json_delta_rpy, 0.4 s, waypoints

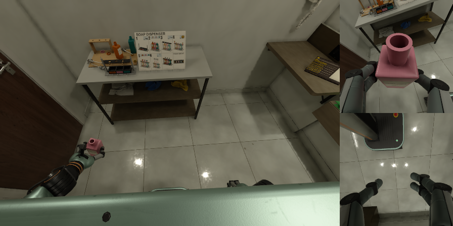R 128 -303 853, 0 0 -100, 100 0 0, 59, tips 0 -39 145, 12 38 146, -12 38 146. L 366 358 940, 76 2 -65, -20 -95 -25, 46, tips 0 32 145, 12 -31 147, -12 -31 147. Base. Camera 121 -3 1581, 56 -3 -83, -5 -100 0

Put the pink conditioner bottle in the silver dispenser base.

{"right": {"position": {"x": 0.0, "y": 0.0, "z": 0.1}, "rotation": {"roll": 0.0, "pitch": 0.1, "yaw": 0.0}, "grip": 0.48, "thumb": {"thumb_x": 0.0, "thumb_y": -0.3, "thumb_z": 0.0}, "index": {"index_x": 0.0, "index_y": 1.1, "index_z": 0.2}, "middle": {"middle_x": 0.0, "middle_y": 1.1, "middle_z": 0.2}}, "left": {"position": {"x": -1.6, "y": 0.9, "z": 13.5}, "rotation": {"roll": -14.3, "pitch": -0.4, "yaw": 11.4}, "grip": 0.25, "thumb": {"thumb_x": 0.0, "thumb_y": -24.7, "thumb_z": -7.9}, "index": {"index_x": 0.0, "index_y": 20.8, "index_z": -5.8}, "middle": {"middle_x": 0.0, "middle_y": 19.6, "middle_z": -5.7}}, "base": {"forward": 0.1, "left": 0.0, "turn_left": 0.0}}
